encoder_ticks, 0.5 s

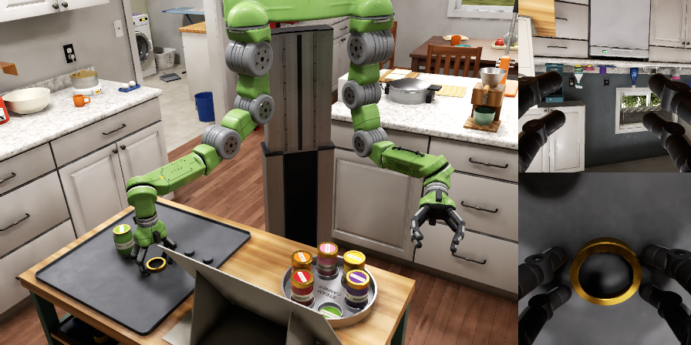R joints 53 -3 58 35 146 108 -29, 356 -556 19, 0 0 -100, -53 85 0, 59, tips 18 -38 147, 18 38 146, -18 38 147, -18 -38 146. L joints 16 -11 20 92 69 -60 -131, 618 190 163, 85 -40 -34, 43 90 0, 68, tips 19 42 146, 18 -42 147, -18 -42 147, -18 42 147. Torso joints 826. Base. Camera 1492 -384 883, -88 12 -46, 16 99 -5
2646,2009,2702,2441,3707,3272,1719,59,18,-38,147,18,38,146,-18,38,147,-18,-38,146,2234,1924,2279,3091,2836,1361,562,68,19,42,146,18,-42,147,-18,-42,147,-18,42,147,826,0,0,2048

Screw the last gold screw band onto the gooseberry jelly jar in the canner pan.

2645,2009,2701,2441,3708,3271,1720,31,18,-27,147,18,24,147,-18,24,147,-18,-24,147,2233,1925,2280,3091,2836,1361,563,67,19,42,146,18,-42,147,-18,-42,147,-18,42,147,825,0,0,2048
